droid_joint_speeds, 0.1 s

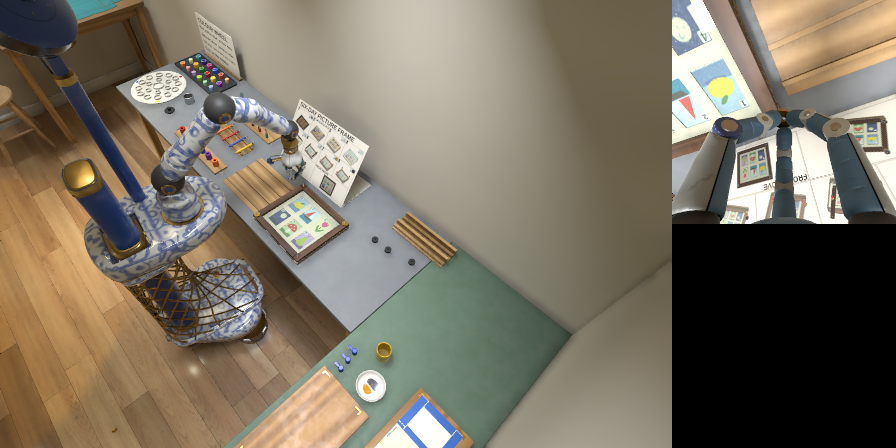R joints 19 38 18 103 -15 42 -40, 524 -42 919, -1 1 -100, 69 72 0, 9, tips 0 -12 146, 10 6 146, -12 7 145. Torso joints 585. Base. Camera -1 -1119 2186, 34 48 -81, 82 -57 0

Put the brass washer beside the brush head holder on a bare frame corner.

[0.04, 0.23, -0.02, -0.45, 0.00, 0.23, -0.14, 1.00, 0.000, 0.000, 0.000, 0.000, 0.000, 0.000, 0.000, 0.000, 0.000, 0.000, 0.000, 0.000, 0.00]
